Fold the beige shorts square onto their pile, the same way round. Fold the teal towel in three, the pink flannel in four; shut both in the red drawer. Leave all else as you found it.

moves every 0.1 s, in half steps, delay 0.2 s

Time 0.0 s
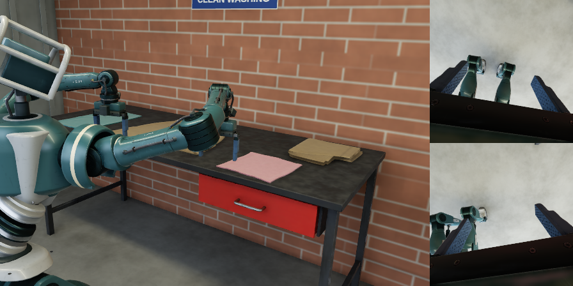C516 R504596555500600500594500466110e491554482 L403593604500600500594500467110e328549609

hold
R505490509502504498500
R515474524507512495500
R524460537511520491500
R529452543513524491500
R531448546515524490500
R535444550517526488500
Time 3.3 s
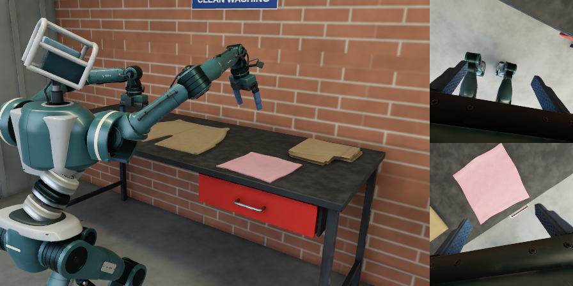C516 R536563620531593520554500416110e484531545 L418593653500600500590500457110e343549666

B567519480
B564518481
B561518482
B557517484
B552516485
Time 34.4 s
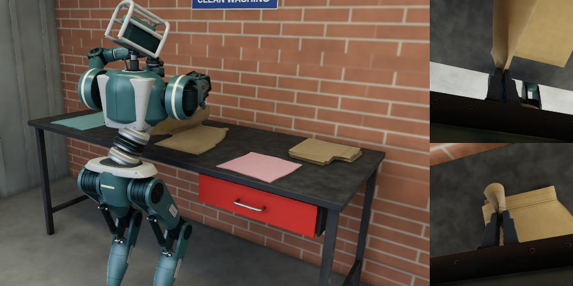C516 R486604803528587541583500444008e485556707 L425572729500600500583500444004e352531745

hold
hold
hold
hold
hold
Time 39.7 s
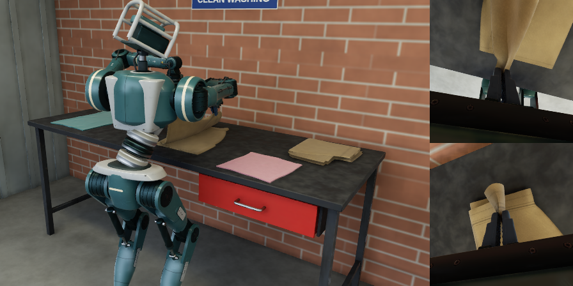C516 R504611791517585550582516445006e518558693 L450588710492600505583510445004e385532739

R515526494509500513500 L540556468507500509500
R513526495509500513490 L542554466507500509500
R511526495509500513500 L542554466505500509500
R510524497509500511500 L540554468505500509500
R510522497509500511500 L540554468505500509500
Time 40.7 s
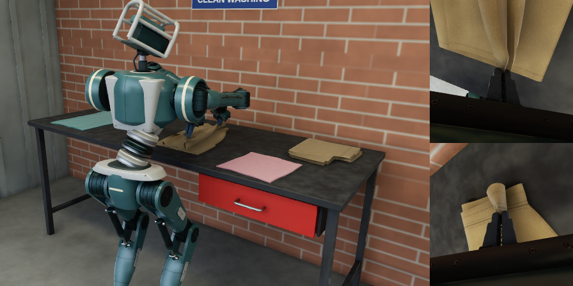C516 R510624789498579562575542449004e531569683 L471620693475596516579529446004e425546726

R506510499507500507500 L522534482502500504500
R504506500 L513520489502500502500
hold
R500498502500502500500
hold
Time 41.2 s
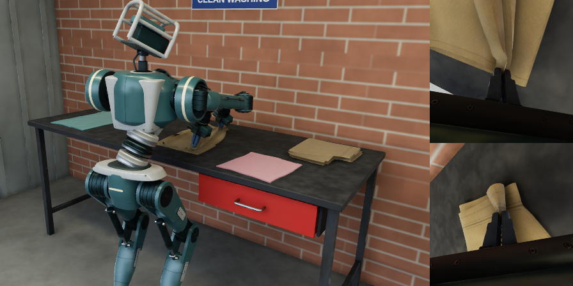C516 R512627788492575566572550452004e534572680 L478629688472594519578534448004e434552718

hold
hold
R500498504500500500516 L496496500498500500516
R500496504500500500531 L496496502498500500531
R500494502 L496494504
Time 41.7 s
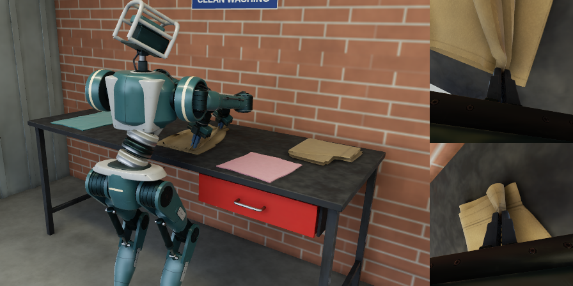C516 R512627788492575566572550452004e534572680 L478629688472594520578534448004e434552718

R500494500500500500534 L496494504500500502530
R500496500 L496494502
R500496500 L496496502500500500500
R500496500 L496496504
R500496500 L498494504
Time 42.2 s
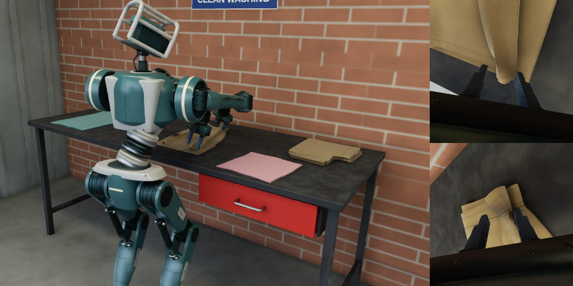C516 R512626788492575566572550452043e534571680 L477628688471594519578534448047e433551719

L498496502
hold
hold
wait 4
R498488498496500496500 L502488502498500496500
R498476496495500489503 L504476504495500491503e485480512
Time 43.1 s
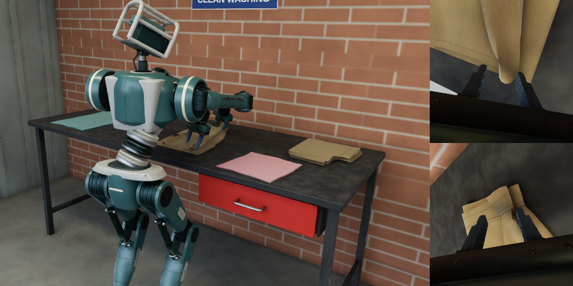C516 R512625788492575565572550452050e534571680 L476627689472594519578534448050e432551720

R497472494493500487500 L503472506493500489500
R497476492489500487500 L505476507493500489500
R497482492490500485500 L505486513491500489500
R495490491490500483503 L500496518491500487500
R489500491488500483500 L495502526491500487500
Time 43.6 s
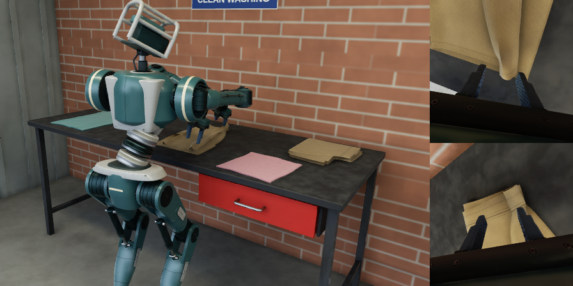C516 R511620787499579561576541449053e533566682 L477622690479597515580526446053e428547723

R485502492488500483500 L492502533491500487504
R483504492488500483500 L490502537490500485500
R479504492488500483503 L488504539490500485500
R479506492488500483500 L488506537490500485500
R481508492488500483500 L492506535491500487503
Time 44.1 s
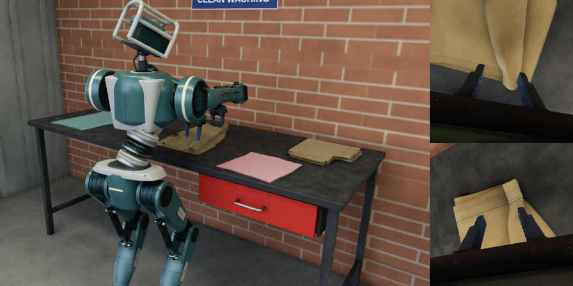C516 R508619784512584552581522446056e528562686 L476621698491599506583510445057e417548732

R485508490488500483500e470486519 L497508528491500487500
R489510489490500483500 L502514520491500487500
R493520489490500485500 L502524514493500489500
R495532491489500487500 L505534511495500491500
R497540492491500487500 L505540509495500491500
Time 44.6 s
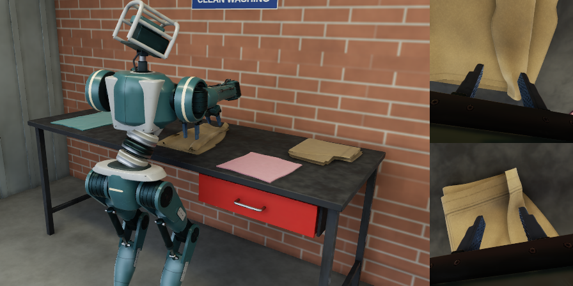C516 R503622782528586542583501444059e520560691 L474624707506600496583493444060e404552739

R497540492493500489500 L505536509495500491500
R498524496 L502522504
hold
R500500500500500500500
hold
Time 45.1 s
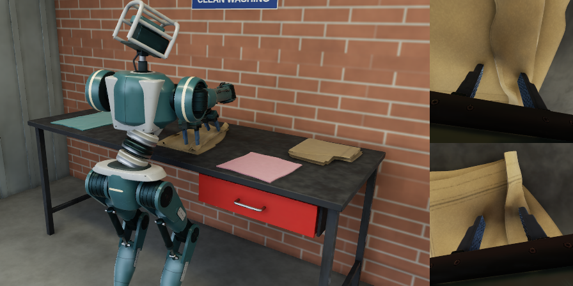C516 R503630780535586537583490444059e514564694 L475633709512599492582486445060e401559741

R500500498 L502500498
R509500493498500498500 L513498493498500498500
R519498488498500496500 L522496486496500496500
R526498485498500496500 L526498483495500493500
R526498483496500496500 L528498483495500493500
R524498485496500496500 L528498483497500494500
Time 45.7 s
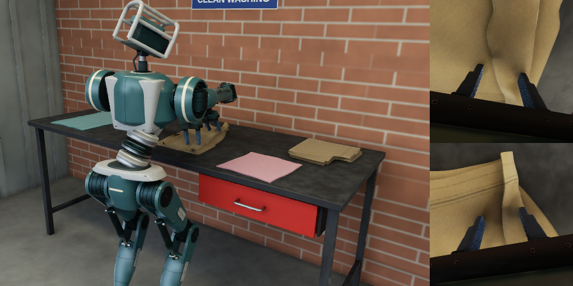C516 R505630779537586536582488445059e516563694 L478632707513599491582484445060e402559740

R524498485496500496500 L526496481497500494500
R524498483496500496500 L526496483495500493500
R524498485e517490492 L526498483495500493500
R524498485498500496500e517488490 L526498483497500494500
R524498485496500496500e515490494 L526496483497500494500e517500492
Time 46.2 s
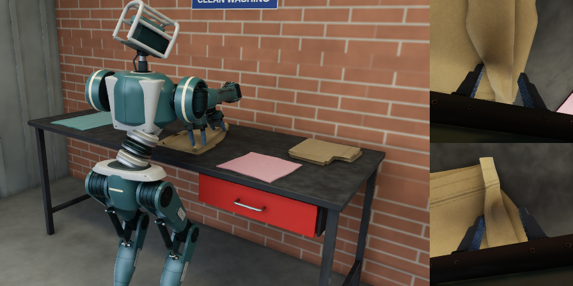C516 R511630774540585533582483445059e521562691 L485631702519597487581477446060e406562739

R524500485496500496500 L526496483495500493500
R524498485496500496500 L526498485497500494500
R513500489 L515500490498500496500
hold
hold
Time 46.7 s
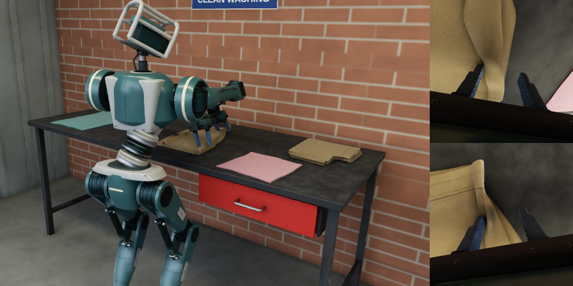C516 R518629770543585531581478446059e525560688 L492631697525595483579470447060e410563737

hold
R502500500
L502500498
R509500495500500498500 L511500493498500498500
R517498488498500498500 L519498488496500496500
R524498485496500496500 L524498485497500494500
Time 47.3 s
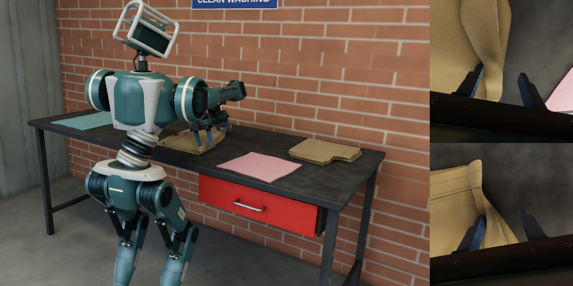C516 R519629769544585531581478446059e526560688 L493631697526595483579469447060e411563736

R522498484 L524498483497500494500
R522498486498500496500 L524498485495500493500
R522498486498500496500 L524498485495500493500
R522500486496500496500 L524498485497500494500
R524498485 L524496485497500494500
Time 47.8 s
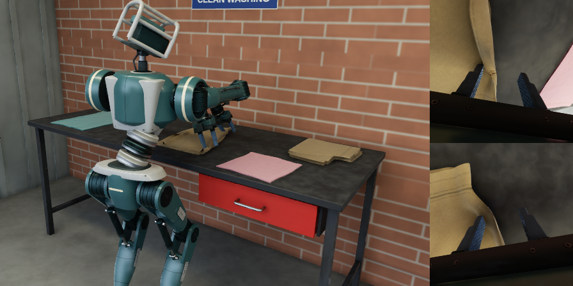C516 R525628765547583529580474446059e530559685 L499630693531593479577463448060e414565735

R522498484496500496500 L524496485496500496500
R522498486 L524498485496500496500
R522498486498500496500 L524498483497500494500
R522496486498500496500e509490493 L524496485497500494500
R517484488 L519484488
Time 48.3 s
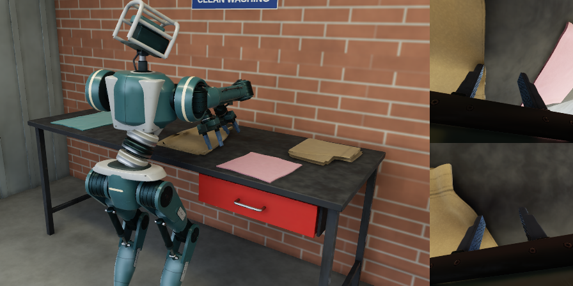C516 R531628761550583527579470447059e533558682 L506629688535590476575457449060e418567732

R513470493 L513470493
R507458495 L509456495
R504452496 L504452496
R502468498 L502468498
R500488500
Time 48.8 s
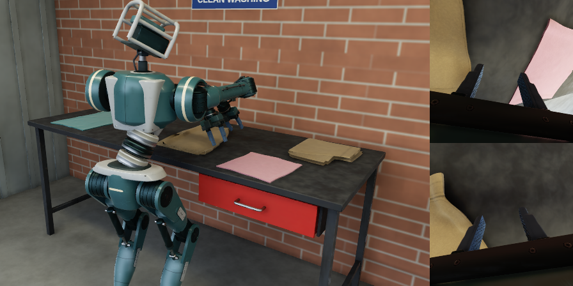C516 R534621759551582527579468447059e536554679 L510622685537589475574455450060e420565730

L500500500
hold
L500498500
R500490500e498486504 L500490500e498488502
R500474500e498470504 L500474500e498472502
R500458500e498458502 L500460500e498460500
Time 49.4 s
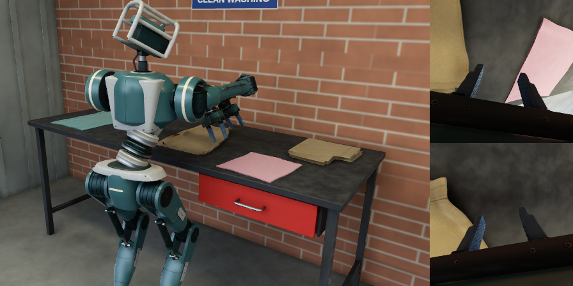C516 R534618758551582527579468447059e537552678 L510619685537589475574455450060e421563730

R500452500e500456500 L500452500e498456502
R500450500e500456500 L500450500e498454502
R500460500e500462500 L500460500e498460502
R500470500e498468504 L500470500e498470500
Re498478504 L500484500e500480500
